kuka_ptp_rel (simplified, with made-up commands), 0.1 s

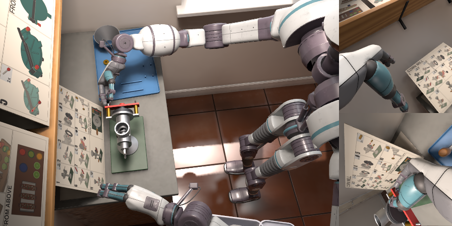R joints 41 31 -21 80 88 -70 80, 772 -149 1050, -3 100 -1, 57 1 -82, 18, tips 22 30 153, 23 84 155, 9 54 92. L joints 46 72 -40 120 32 -29 47, 696 301 1215, 60 -22 -77, -72 26 -64, 119, tips 21 14 152, 30 -130 154, 6 -130 154. Torso joints 568. Base. Camera 571 515 2225, -4 -44 -90, -100 8 0

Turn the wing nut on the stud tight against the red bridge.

R: PTP_REL {A1 -0.96, A2 0.36, A3 0.22, A4 1.18, A5 -0.04, A6 0.26, A7 0.32}
R: GRIP(20.0)
L: PTP_REL {A1 -0.03, A2 0.04, A3 0.01, A4 0.00, A5 0.00, A6 0.05, A7 0.03}
